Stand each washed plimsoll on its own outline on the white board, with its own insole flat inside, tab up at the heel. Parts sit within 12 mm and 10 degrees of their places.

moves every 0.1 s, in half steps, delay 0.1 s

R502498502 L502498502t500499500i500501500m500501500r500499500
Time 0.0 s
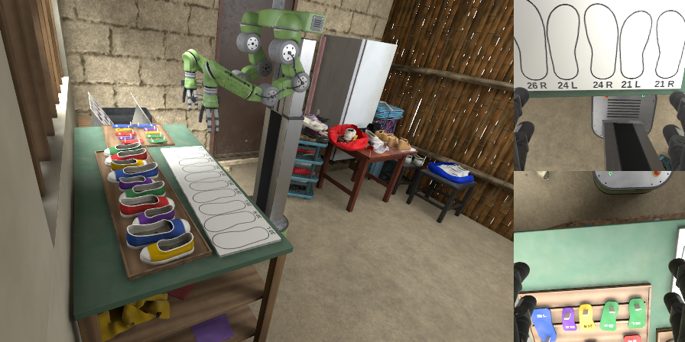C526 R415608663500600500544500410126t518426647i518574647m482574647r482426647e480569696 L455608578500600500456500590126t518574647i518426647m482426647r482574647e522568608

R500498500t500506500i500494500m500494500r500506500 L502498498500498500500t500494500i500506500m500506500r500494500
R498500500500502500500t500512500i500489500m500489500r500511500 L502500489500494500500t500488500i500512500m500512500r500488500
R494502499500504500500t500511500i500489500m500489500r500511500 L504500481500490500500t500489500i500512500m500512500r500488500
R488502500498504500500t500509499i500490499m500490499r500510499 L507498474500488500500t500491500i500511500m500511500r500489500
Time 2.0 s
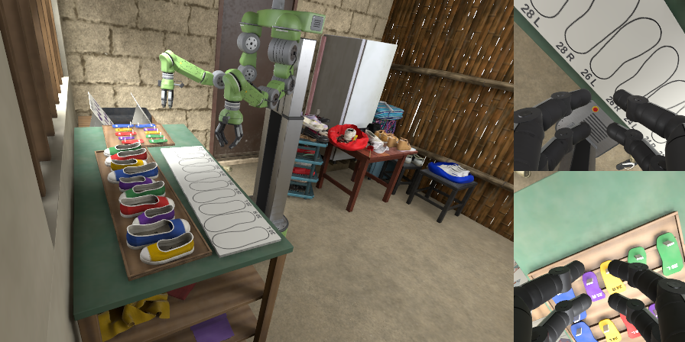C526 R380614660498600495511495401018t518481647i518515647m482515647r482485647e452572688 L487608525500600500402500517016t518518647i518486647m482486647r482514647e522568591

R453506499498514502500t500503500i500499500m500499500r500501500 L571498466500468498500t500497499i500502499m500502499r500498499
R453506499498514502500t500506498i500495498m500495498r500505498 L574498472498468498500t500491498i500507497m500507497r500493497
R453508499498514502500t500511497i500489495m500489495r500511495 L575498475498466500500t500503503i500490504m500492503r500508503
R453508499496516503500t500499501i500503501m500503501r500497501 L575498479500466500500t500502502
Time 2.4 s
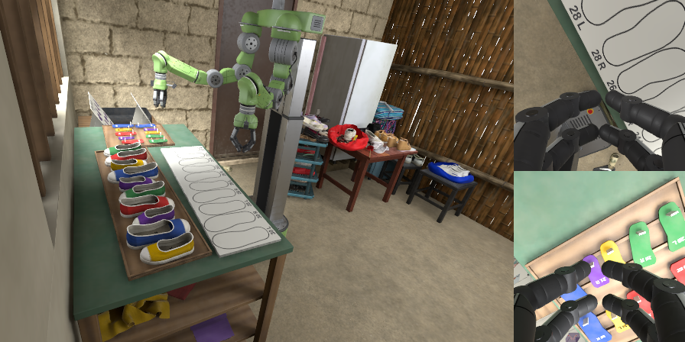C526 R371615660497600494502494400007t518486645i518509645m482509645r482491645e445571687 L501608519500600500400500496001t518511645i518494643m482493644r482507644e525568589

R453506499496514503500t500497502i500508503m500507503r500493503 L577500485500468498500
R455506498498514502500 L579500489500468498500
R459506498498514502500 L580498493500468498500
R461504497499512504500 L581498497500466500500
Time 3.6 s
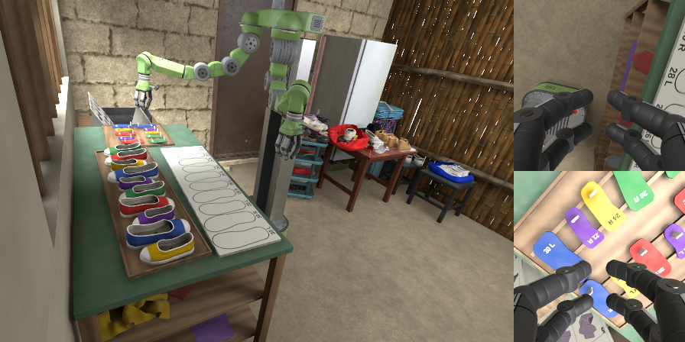C526 R348619658493599492478491403013t518485646i518514647m482514647r482486647e426563684 L546608517499600500424500435012t518515647i518486647m482486647r482514647e536569590

R496500501500502502500 L513498504500494498500
hold
R502498502
hold
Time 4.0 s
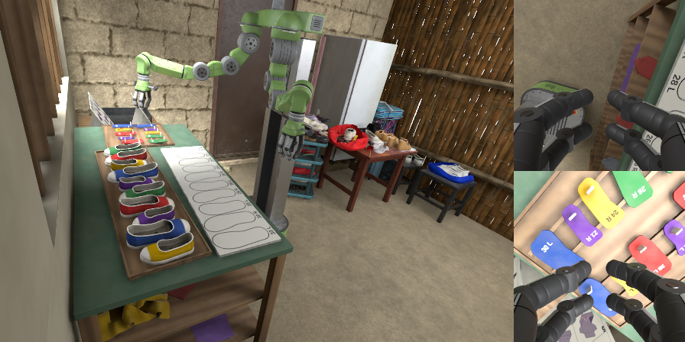C526 R347619658493599492477491403013t518485646i518514647m482514647r482486647e426563683 L547608517500600500426500433012t518515647i518486647m482486647r482514647e537569590

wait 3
R503498504
hold
hold
R502498502
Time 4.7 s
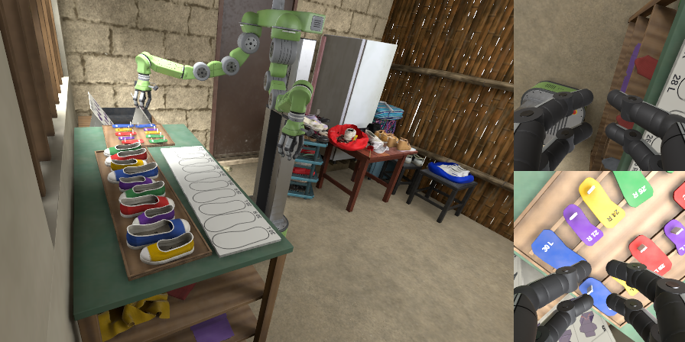C526 R347619658492599492477491403013t518485646i518514647m482514647r482486647e426563684 L547608517500600500426500433012t518515647i518486647m482486647r482514647e537569590

B501504504
B503513514
B506525527
B508537540
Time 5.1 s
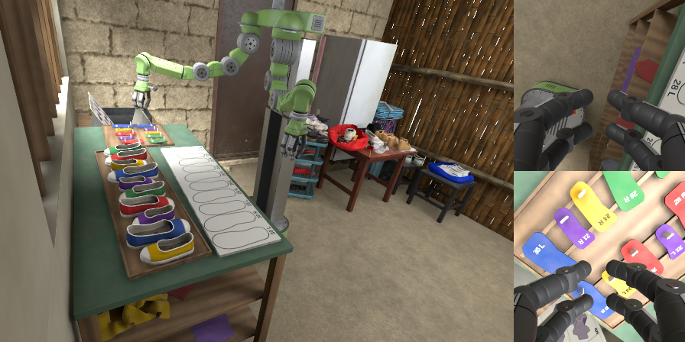C526 R348620651493599491480490402013t518485646i518514647m482514647r482486647e427563680 L551607516501600499427500431012t518515647i518486647m482486647r482514647e538569588

B510547550
B511554557
B511556560
B511555559
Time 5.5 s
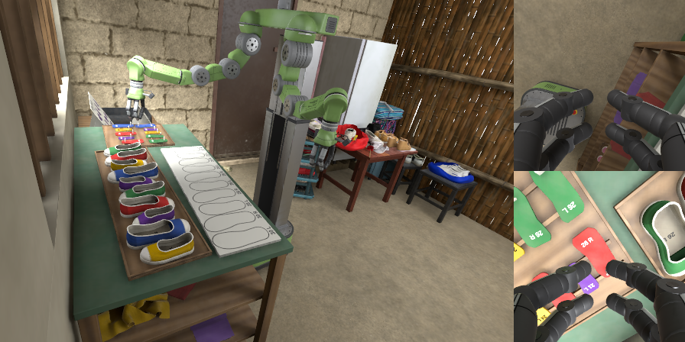C526 R361619594494599491498491400013t518485646i518514647m482514647r482486647e433563636 L585609496501600500441500420012t518515647i518486647m482486647r482514647e560569566

B510551554
B508543546
B506533536
L496494509 B505521523
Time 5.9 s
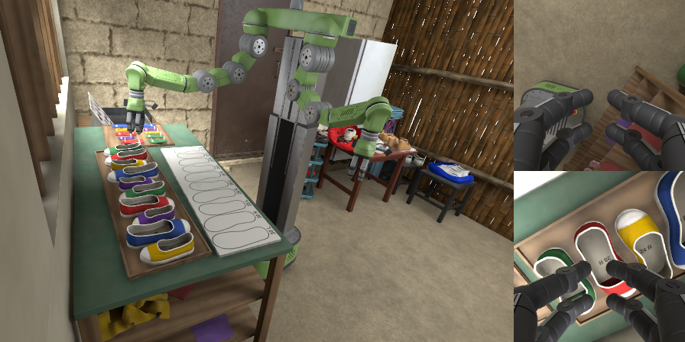C526 R379619553495599491512492401013t518485646i518514647m482514647r482486647e444563604 L615609488500600500453500412012t518515647i518486647m482486647r482514647e580569554

B503509511
B505507510
B511516521
B519529537
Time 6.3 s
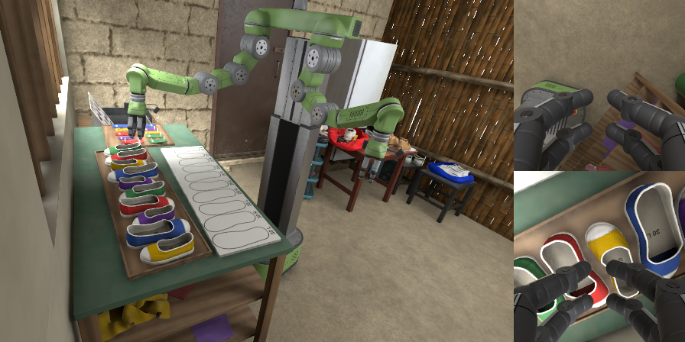C526 R383619542496599489516490402013t518485646i518514647m482514647r482486647e447563594 L621607488501600499457500410012t518515647i518486647m482486647r482514647e585569550

B525540551
B530548561
B532553565
B531552565
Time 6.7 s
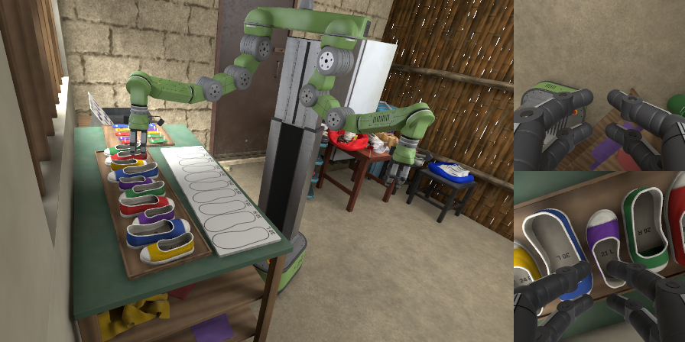C526 R403619498498599490531491405013t518485646i518514647m482514647r482486647e455563566 L646608480501600500470500405012t518515647i518486647m482486647r482514647e598569538

B529548560
B524540552
B519531540
B512519526
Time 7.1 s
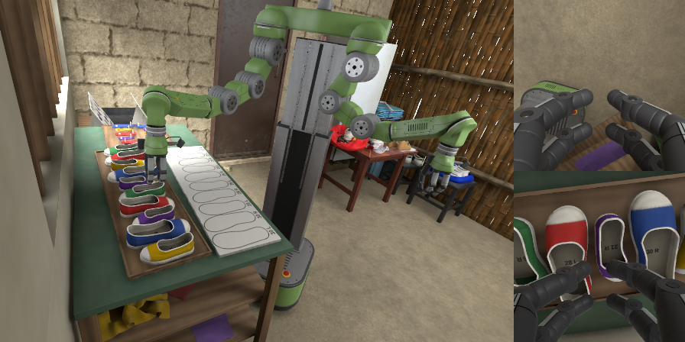C526 R433619453499599490546491412013t518485646i518514647m482514647r482486647e474563528 L677609477500600500487500401012t518515647i518486647m482486647r482514647e619569526

hold
hold
hold
hold
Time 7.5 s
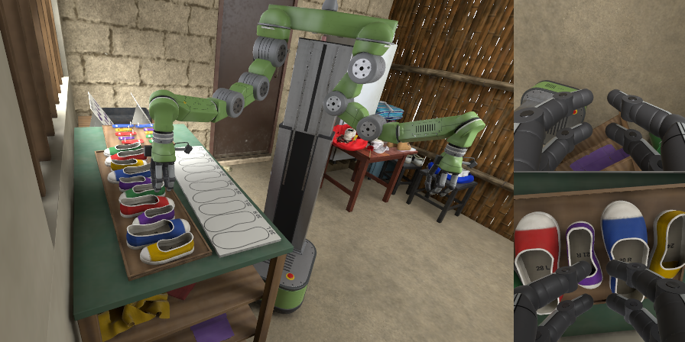C526 R438619447499599490549491413013t518485646i518514647m482514647r482486647e480563519 L681608477500600500490500400012t518515647i518486647m482486647r482514647e624569524

hold
hold
hold
hold
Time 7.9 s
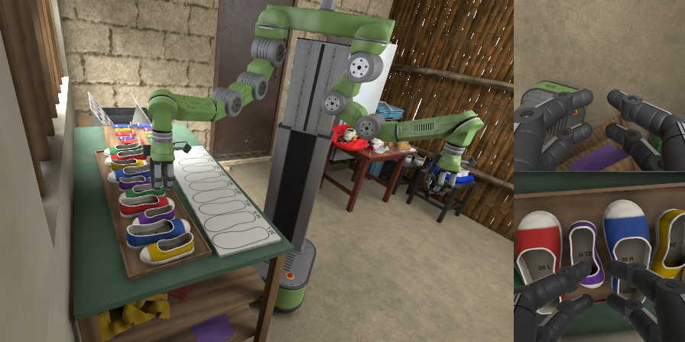C526 R438619446499599490549491413013t518485646i518514647m482514647r482486647e479563519 L681608477500600500490500401012t518515647i518486647m482486647r482514647e624569524

hold
hold
R499500504 L499498504
R500510502e500510498 L500510502e500512498
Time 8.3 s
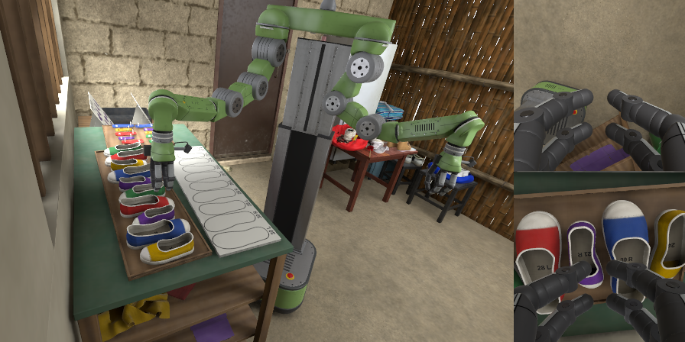C526 R438619447500599489549491413013t518485646i518514647m482514647r482486647e480563519 L681608477501600500490500401012t518515647i518486647m482486647r482514647e624569524

R502528500e500526498 L500528500e500530498
R502542502e500540498 L500544500e500542500
R500546502e500544498 L500548500e500546500
R498544502e500544498 L498544502e500546500
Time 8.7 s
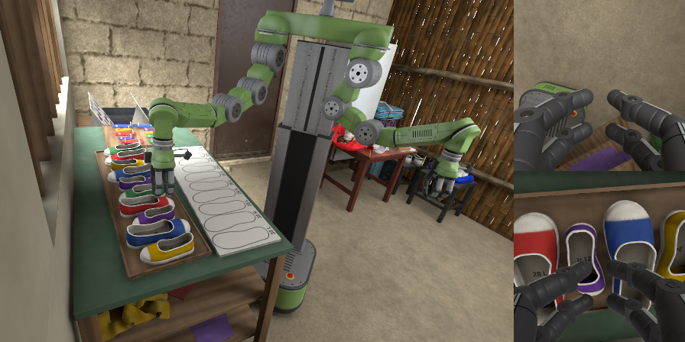C526 R439626447500599490549491413013t518485646i518514647m482514647r482486647e480568519 L681615477500600500490500401012t518515647i518486647m482486647r482514647e624575524

R498534502e498540498 L499534504e500538498
R498516502e500524498 L501518504e502522498
L500504502
hold
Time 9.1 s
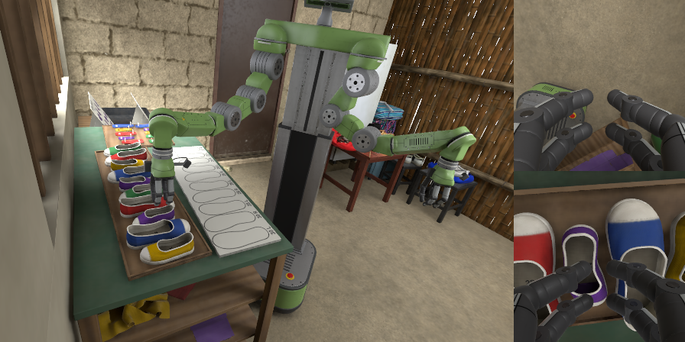C526 R438632446499599489549491413013t518485646i518514647m482514647r482486647e480576519 L681621477500600500490500400012t518515647i518486647m482486647r482514647e624583524

hold
hold
R500514502500498500500
R498532502
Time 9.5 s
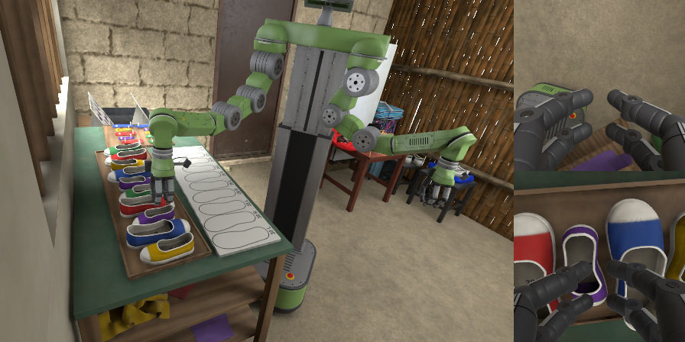C526 R438633447500599489549491413013t518485646i518514647m482514647r482486647e479577518 L681621477500600500490500401012t518515647i518486647m482486647r482514647e624583524

R498546502500496500500
R498550502
R500546502
R500538502t500503500i500497500m500497500r500503500
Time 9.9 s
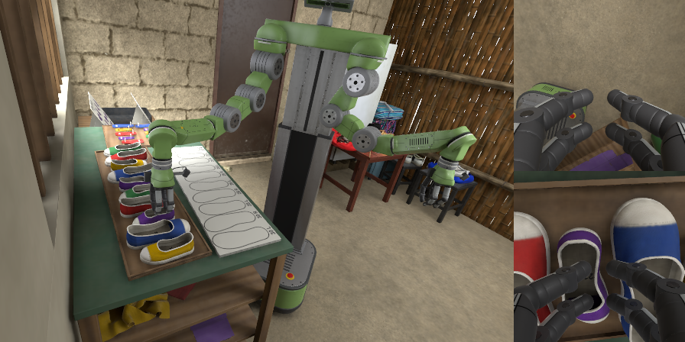C526 R438643446500599490551491414013t518485646i518514647m482514647r482486647e479578518 L681621477500600500490500401012t518515647i518486647m482486647r482514647e624583524

R500528502t500505500i500495500m500495500r500505500
R500516502i500495500m500495500r500505500
R500506502t500505500i500495500m500495500r500505500
Rt500505500i500495500m500495500r500505500
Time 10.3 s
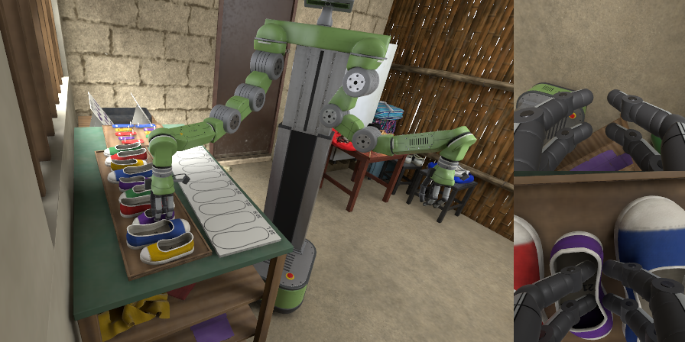C526 R438648446500599490551491414003t518491647i518510647m482509647r482491647e479579518 L681621477500600500490500401012t518515647i518486647m482486647r482514647e624583524

Rt500505500i500495500m500495500r500505500
Rt500509495i500486493m500486493r500514493
Rt500518489i500472483m500472483r500528483
Rt500526482i500462472m500463472r500537472
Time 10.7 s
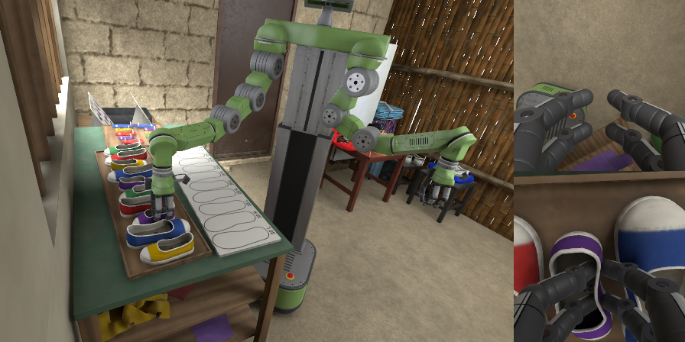C526 R438648446500599490551491414000t518493647i518508647m482507647r482493647e479579518 L681621477500600500490500401012t518515647i518486647m482486647r482514647e624583524

Rt500525484i500464474m500465474r500536474
hold
R501494504m500466476r500535475
R501480504
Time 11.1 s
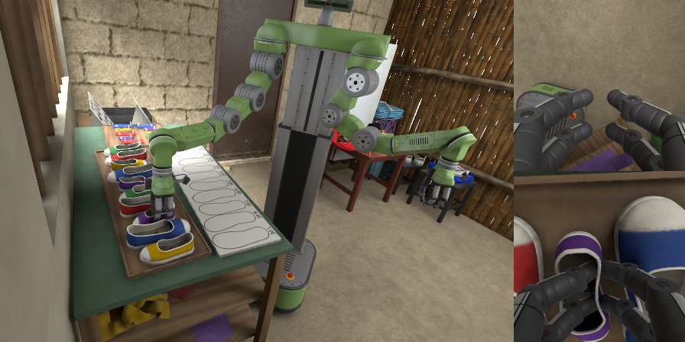C526 R438648447500599490551491414000t519494645i518507646m482506646r482494646e479580518 L681621477500600500490500401012t518515647i518486647m482486647r482514647e624583524

R500462502
R498434500
R499420504
R499426515
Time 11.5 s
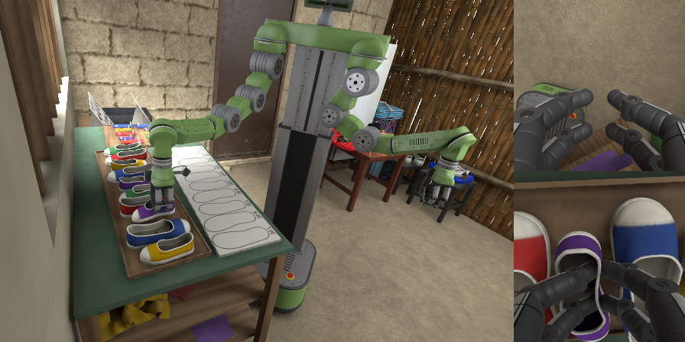C526 R438636447500599489551491414000t519494645i518507646m482506646r482494646e479577519 L681621477501600500490500401012t518515647i518486647m482486647r482514647e624583524

R498448531
R493472558
R488490584
R483500605
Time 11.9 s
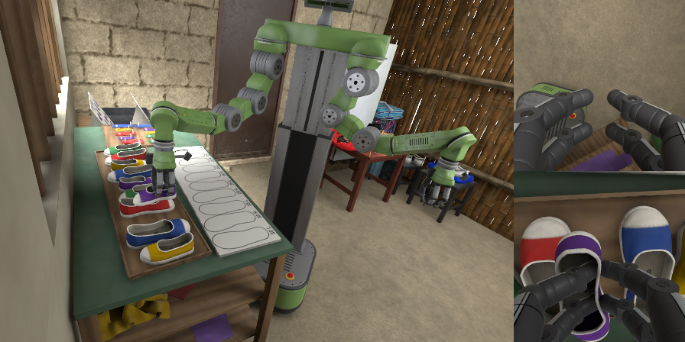C526 R437629455499599489551491414000t519494645i518507646m482506646r482494646e480579523 L681621477500600500490500401012t518515647i518486647m482486647r482514647e624583524

R484502619
R485500625502502498500
R485500625
R487500623
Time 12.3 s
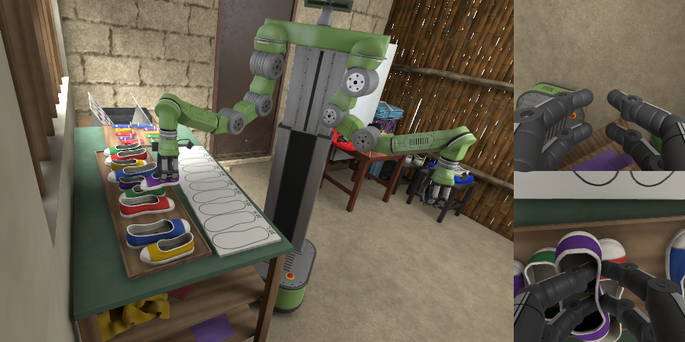C526 R434629480500599488550490414000t519494645i518507646m482506646r482494646e484587539 L681621477500600500490500401012t518515647i518486647m482486647r482514647e624583524

R489502622
R489502624
R490502626502502500500
R490500626
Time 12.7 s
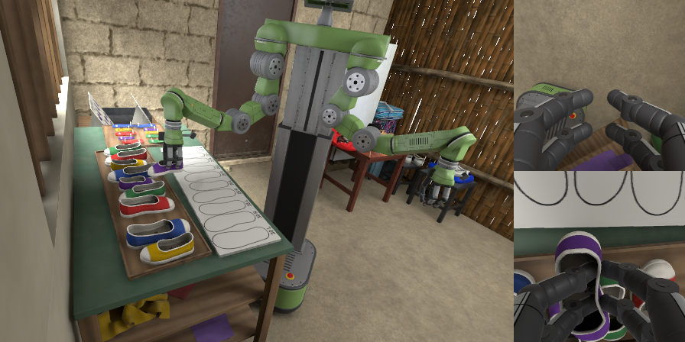C526 R431629509500599488549490414000t519494645i518507646m482506646r482494646e491592558 L681621477500600500490500401012t518515647i518486647m482486647r482514647e624583524

R492500626
R494502625
R494502625
R496500625504502499500
